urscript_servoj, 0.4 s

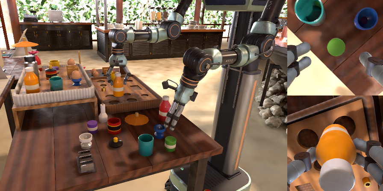R joints 27 0 65 0 -91 25, 560 -239 907, 0 0 -100, 90 -43 0, 47, tips 0 -32 145, 12 32 146, -12 32 146. L joints 17 3 74 15 -83 34, 549 210 891, 15 -21 -97, -82 -57 0, 70, tips 0 44 145, 12 -43 147, -12 -43 147. Torso joints 890. Base. Camera 1009 739 1259, -49 -79 -37, -85 52 3
servoj([0.4639, 0.0008, 1.1299, -0.0011, -1.5900, 0.4407]) # right
rq_move(159) # right
set_thumb([0.000, -0.032, 0.145]) # right
set_index([0.012, 0.032, 0.146]) # right
set_middle([-0.012, 0.032, 0.146]) # right
servoj([0.3041, 0.0505, 1.2869, 0.2672, -1.4405, 0.5859]) # left
rq_move(113) # left
set_thumb([0.000, 0.044, 0.145]) # left
set_index([0.012, -0.043, 0.147]) # left
set_middle([-0.012, -0.043, 0.147]) # left
set_torso([0.890])
set_base([0.000, 0.000, 0.0000])

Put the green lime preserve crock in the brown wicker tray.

servoj([0.5808, 0.0014, 0.8507, -0.0002, -1.4220, 0.4400]) # right
rq_move(190) # right
set_thumb([0.000, -0.018, 0.141]) # right
set_index([0.012, 0.020, 0.144]) # right
set_middle([-0.012, 0.020, 0.144]) # right
servoj([0.3000, 0.0510, 1.2938, 0.2684, -1.4427, 0.5864]) # left
rq_move(112) # left
set_thumb([0.000, 0.045, 0.145]) # left
set_index([0.012, -0.044, 0.147]) # left
set_middle([-0.012, -0.044, 0.147]) # left
set_base([0.000, 0.000, 0.0002])
